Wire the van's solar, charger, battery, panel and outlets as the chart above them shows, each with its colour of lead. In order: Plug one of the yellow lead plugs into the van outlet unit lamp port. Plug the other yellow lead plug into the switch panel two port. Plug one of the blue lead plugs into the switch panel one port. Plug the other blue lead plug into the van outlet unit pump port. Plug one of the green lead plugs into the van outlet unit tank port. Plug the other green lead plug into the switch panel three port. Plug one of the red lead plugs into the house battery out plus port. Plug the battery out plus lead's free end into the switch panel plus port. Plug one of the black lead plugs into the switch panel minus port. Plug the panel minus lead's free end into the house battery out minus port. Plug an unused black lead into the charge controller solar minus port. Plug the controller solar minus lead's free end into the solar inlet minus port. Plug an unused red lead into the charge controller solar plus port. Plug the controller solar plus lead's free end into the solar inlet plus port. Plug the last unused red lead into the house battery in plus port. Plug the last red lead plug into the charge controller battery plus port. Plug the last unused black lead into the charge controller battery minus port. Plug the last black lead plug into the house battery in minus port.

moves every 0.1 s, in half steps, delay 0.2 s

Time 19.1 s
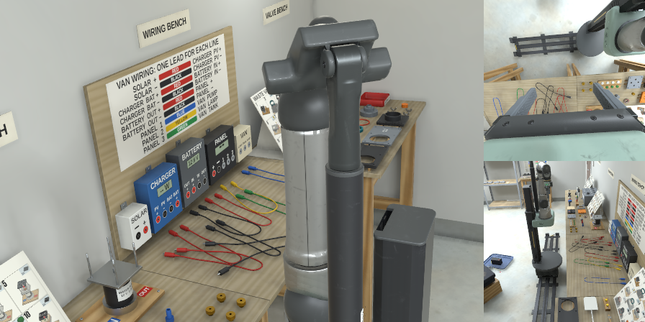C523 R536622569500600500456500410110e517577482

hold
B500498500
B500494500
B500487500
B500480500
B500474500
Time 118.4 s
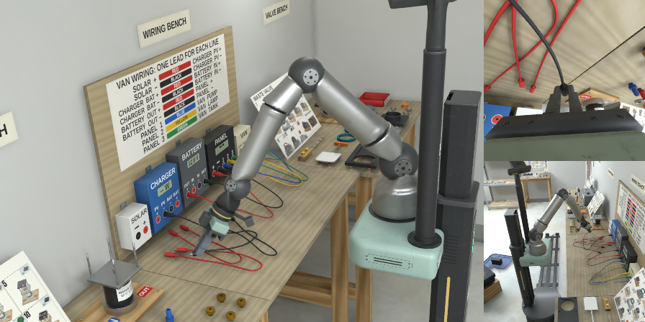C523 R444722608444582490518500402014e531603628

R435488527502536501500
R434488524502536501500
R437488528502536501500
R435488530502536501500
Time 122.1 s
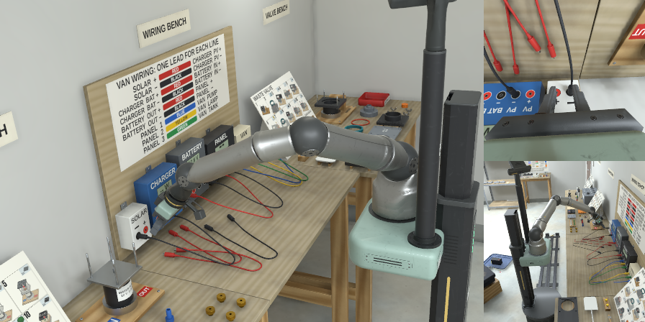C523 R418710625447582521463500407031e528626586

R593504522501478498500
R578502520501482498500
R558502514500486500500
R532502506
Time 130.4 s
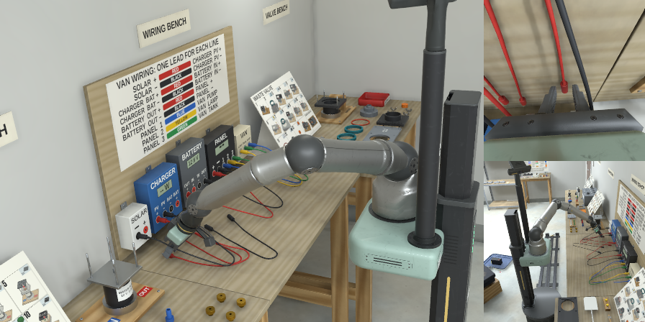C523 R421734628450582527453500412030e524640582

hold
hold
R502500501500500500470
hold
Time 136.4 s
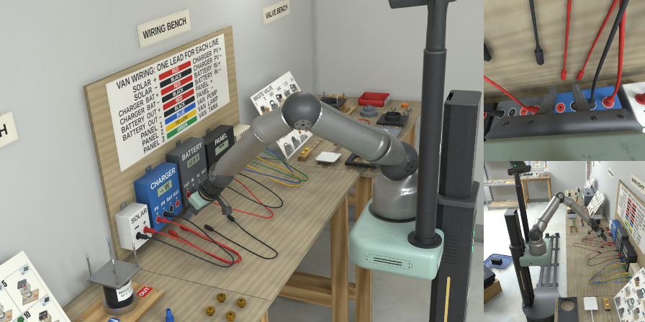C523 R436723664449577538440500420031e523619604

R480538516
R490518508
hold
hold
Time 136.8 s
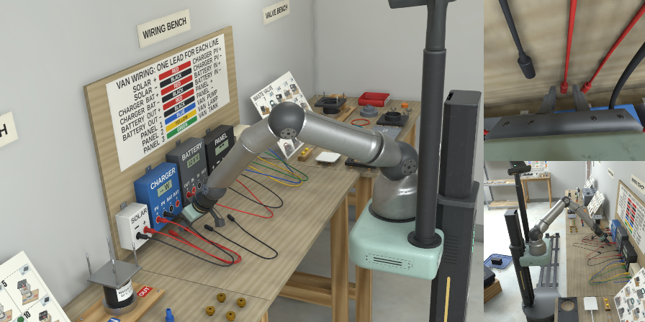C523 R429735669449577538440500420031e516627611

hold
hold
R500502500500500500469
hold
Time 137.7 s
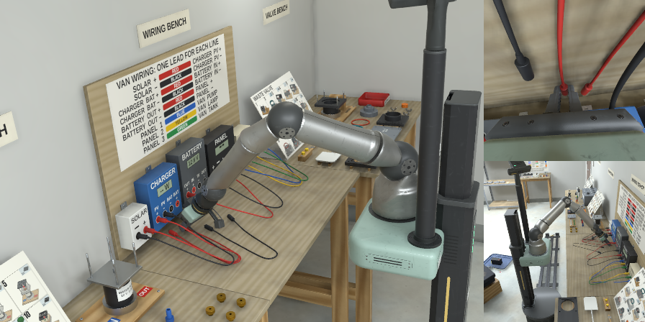C523 R429735669448577538441500419014e515627613

R524446485
R531422482500498500500
R532414487
R537420512500496500500
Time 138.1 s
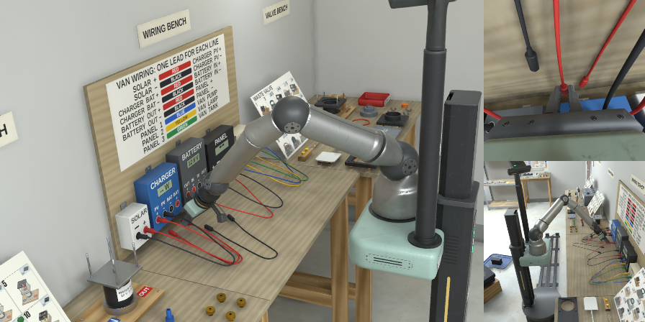C523 R433727667448577538441500419014e519623610

R539438540500492500500
R536468566500490500500
R529490573500490500500
R524500577500488500500
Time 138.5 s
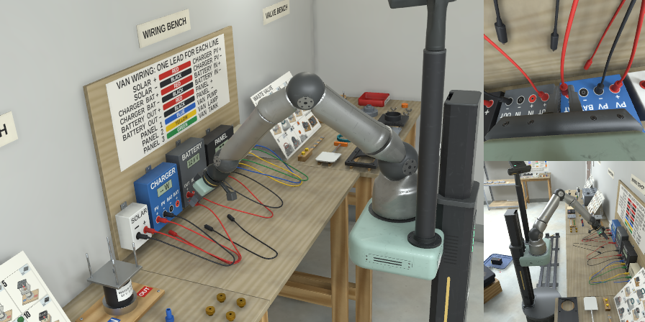C523 R441712672446577535445500417014e529608613

R524502580498488499500
R518506579500490500500
R500518562500492500500
R489526543500494500500
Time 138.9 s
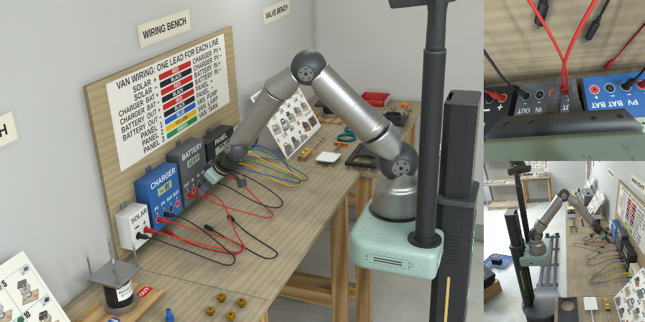C523 R446712689444577531452500412014e534600643

R491516521
R498504506
hold
hold
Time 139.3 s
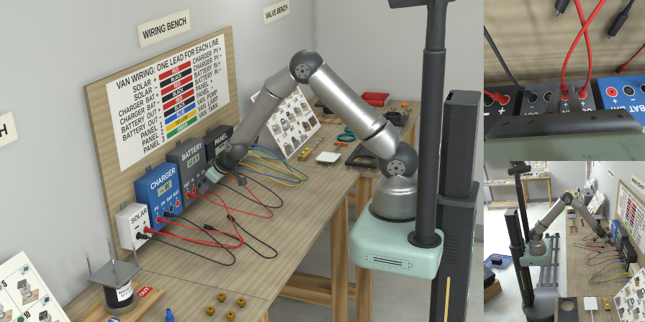C523 R445716696443577529455500411014e534603657

R492500505
R482500510
R476500511
R479500510
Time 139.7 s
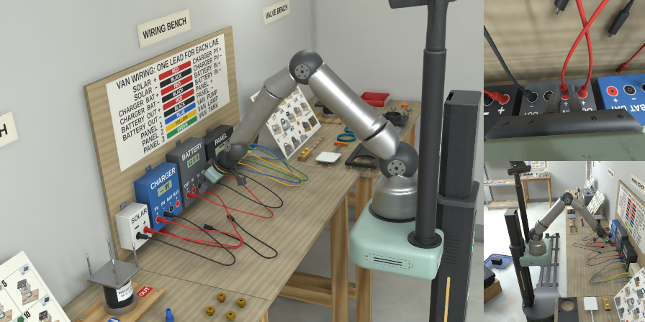C523 R444716697443577529455500411014e534603657

R477500509
R475500512
R480500509
R480498509
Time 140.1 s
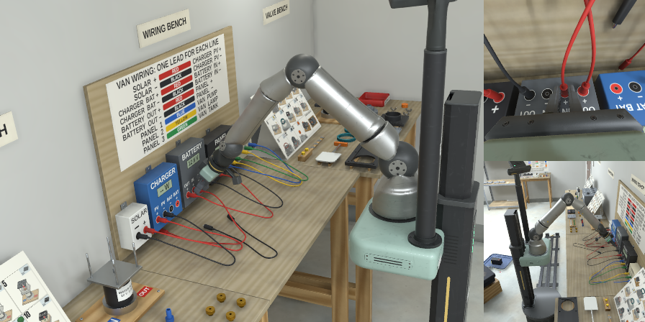C523 R441716699444578528455500411014e530606654

hold
hold
R491498503
R500500500
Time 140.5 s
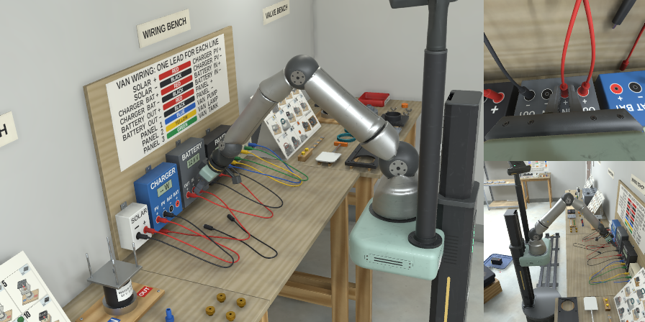C523 R441716699444578528455500411014e530606654

R501500498
hold
hold
R501498498500500500517
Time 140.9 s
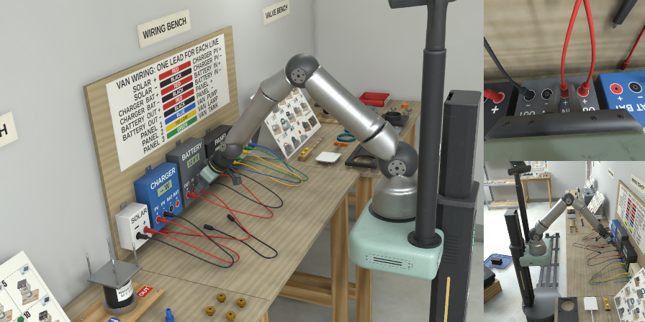C523 R441716699443577529455500411014e531606656

hold
hold
hold
R510492492500500500490
R523476479498498499500
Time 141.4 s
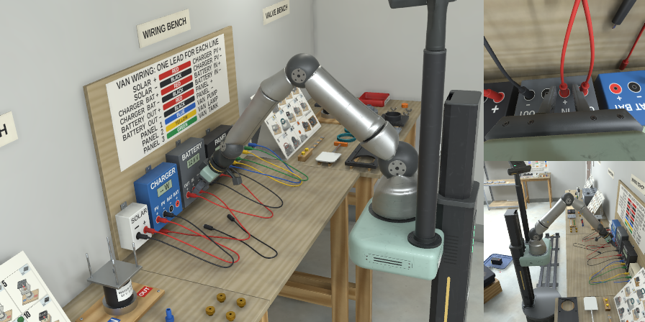C523 R441716698443577529455500411031e531605655

R524470456498496499500
R511480428498492496500
R495492409499490494500
R487498403499490494500
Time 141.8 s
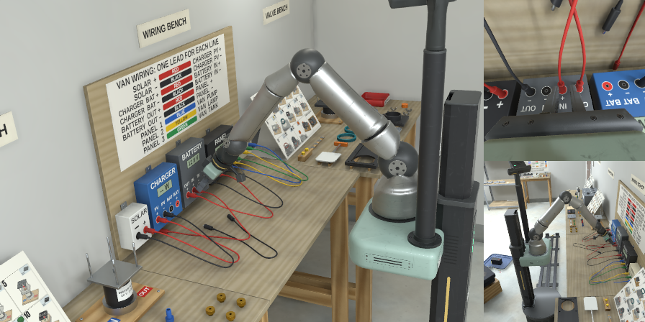C523 R444712693443577528456500410021e535601652

R485502402497490493500
R485502402497490493500
R486500412499490494500
R489500429498492496500
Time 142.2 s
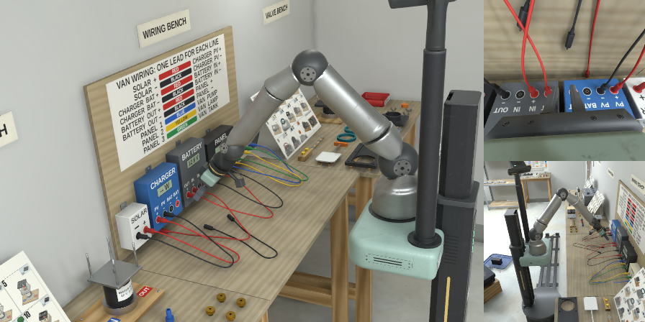C523 R442711670445580521464500407021e534600632

R493500455
R498500482
hold
R499500502
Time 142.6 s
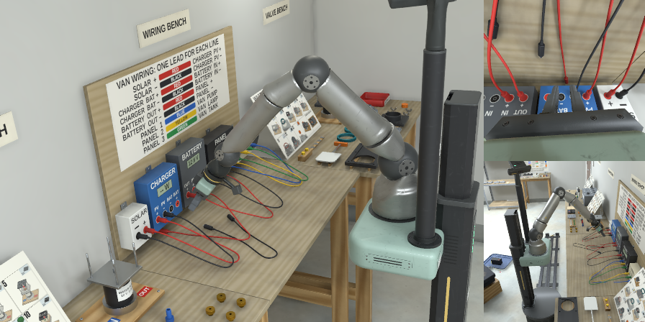C523 R440711657445582518468500405021e534600625

hold
R497512501500498500500
R496534502500496500500
R485556509500496500500
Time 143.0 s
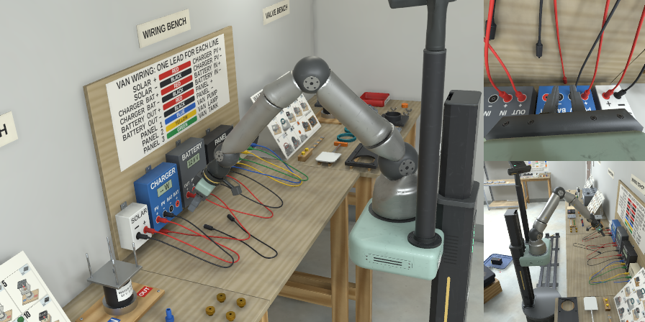C523 R440711657445582518468500405021e534601624

R468568513
R458570513
R459568512
R465558510
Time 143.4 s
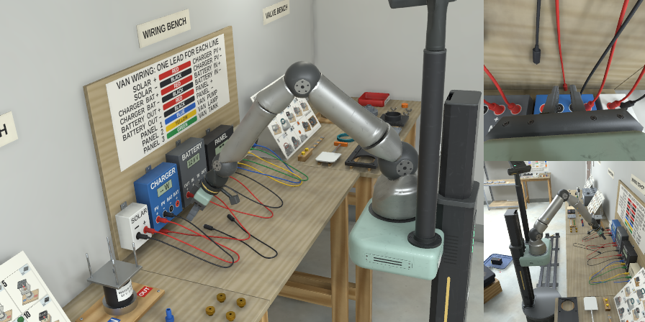C523 R436721658445582517471500404021e527607631

R471544508
R481528507
hold
hold
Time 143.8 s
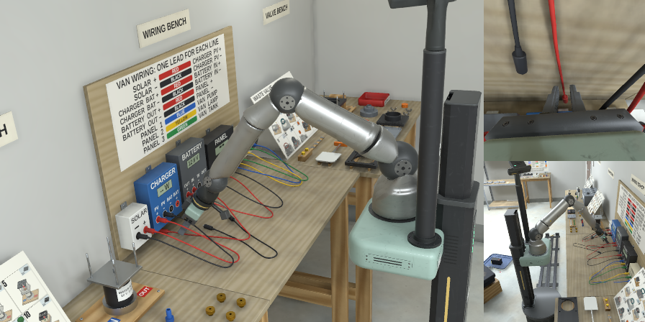C523 R428734661445582517471500404021e518618635

R498502499500500500479
hold
R499502497
hold
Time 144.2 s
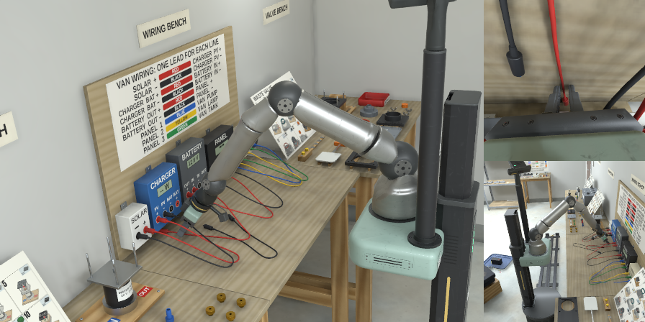C523 R427736661445582517471500404003e517619636

hold
hold
R525498490
R551496483
R564496482
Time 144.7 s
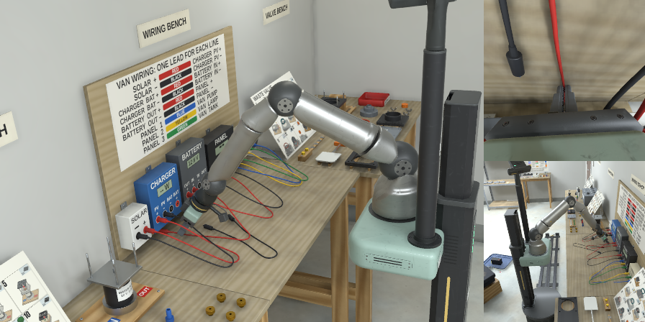C523 R427736661445582517471500404003e517619636

R562498481
R559500483
R550500485500500500525
R527500491
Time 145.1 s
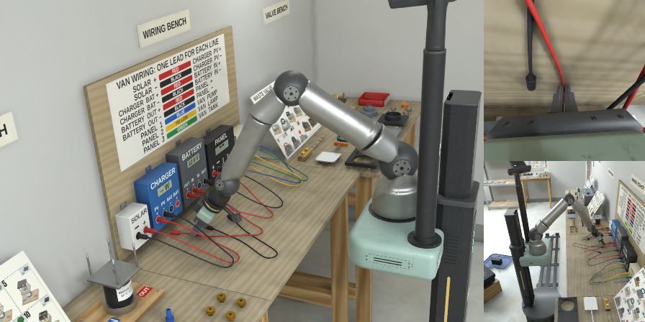C523 R441735656445582517471500404003e524611640

R509500497
hold
hold
hold
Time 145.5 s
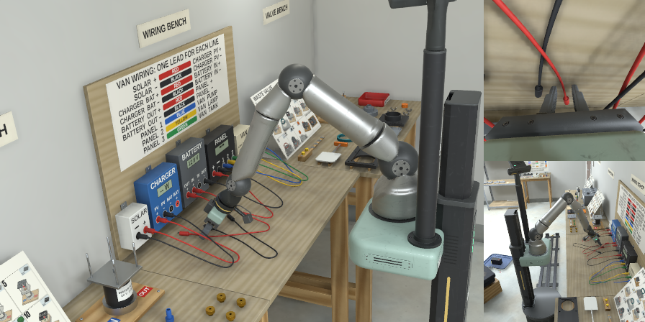C523 R446735655445582517471500404028e525609641

R474496507
R451494513
R442498515
R446502517
R452506514
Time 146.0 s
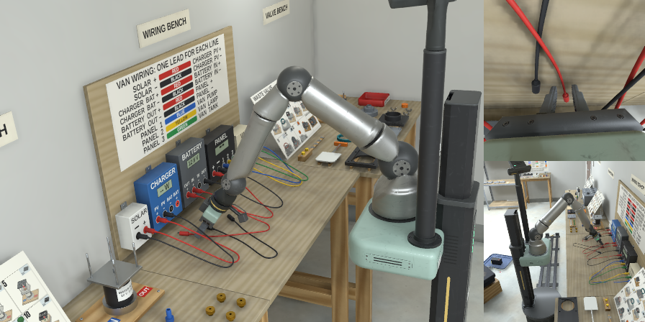C523 R441734656445582517471500404028e523611639

R462508511
R477504506
hold
hold
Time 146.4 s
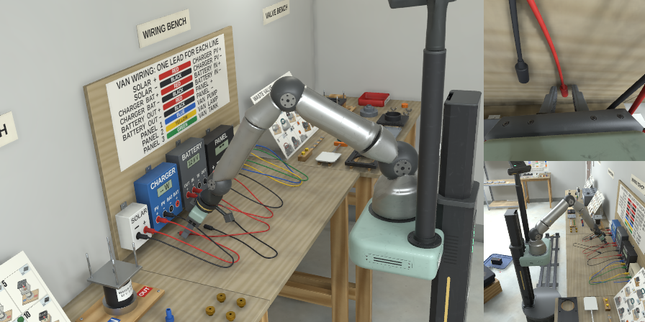C523 R431735659445582517471500404028e519617636

R502500501500500500472
hold
hold
hold
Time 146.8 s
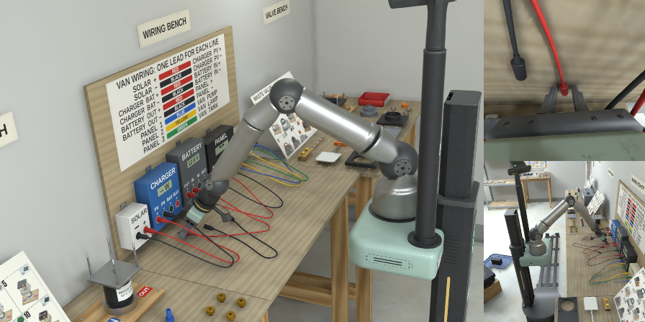C523 R430735660445582517471500404023e518618636

hold
hold
R509478497
R520452491
R528430490500502500500
